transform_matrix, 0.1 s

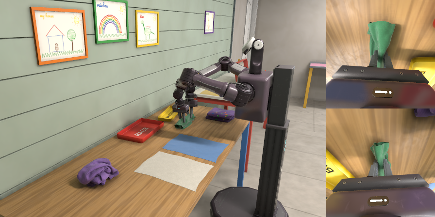R 514 -80 820, -11 16 -98, -99 0 11, 15. L 515 36 821, -11 -16 -98, 99 0 -11, 16. Base. Camera -280 1641 1486, 49 -82 -31, -86 -51 0
right matrix: -0.015 -0.994 -0.108 0.514 -0.988 -0.002 0.157 -0.080 -0.156 0.109 -0.982 0.820; gripper: 0.015
left matrix: -0.013 0.994 -0.107 0.515 0.988 -0.004 -0.157 0.036 -0.157 -0.108 -0.982 0.821; gripper: 0.016
base: 0.000 0.000 0.000

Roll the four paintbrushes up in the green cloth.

right matrix: -0.011 -0.997 -0.083 0.516 -0.987 -0.002 0.162 -0.080 -0.161 0.083 -0.983 0.820; gripper: 0.014
left matrix: -0.009 0.997 -0.081 0.516 0.988 -0.003 -0.152 0.036 -0.152 -0.082 -0.985 0.820; gripper: 0.014
